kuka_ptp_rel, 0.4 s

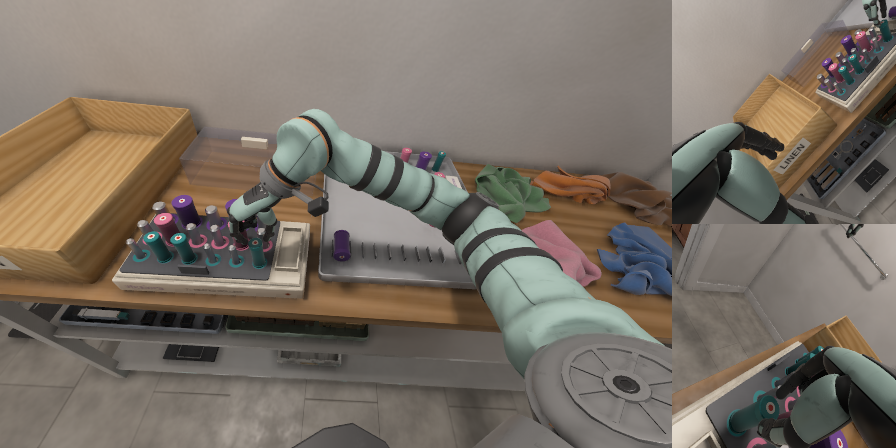R joints 66 48 -38 107 -121 90 139, 491 -73 927, 0 0 -100, 21 98 0, 15, tips 12 20 104, 12 57 105, 6 38 53. L joints -24 102 57 99 141 -87 11, 439 432 1094, 0 0 -100, -87 50 0, 81, tips 13 10 103, 18 -89 104, 3 -90 105. Torso joints 182. Base. Head -27 37. Camera 176 -38 1299, 58 -36 -73, -44 -89 9

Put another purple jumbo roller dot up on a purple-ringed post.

R: PTP_REL {A1 -2.55, A2 8.52, A3 5.39, A4 9.23, A5 -2.17, A6 0.89, A7 2.12}
R: GRIP(30.8)
R: SET_thumb({thumb_x 0.0, thumb_y -10.5, thumb_z -0.1})
R: SET_index({index_x 0.0, index_y 12.2, index_z 0.0})
R: SET_middle({middle_x 0.0, middle_y -1.5, middle_z 7.7})
L: PTP_REL {A1 0.17, A2 -0.04, A3 0.42, A4 0.03, A5 0.13, A6 -0.52, A7 0.43}
SET_torso({t1 -1.5})
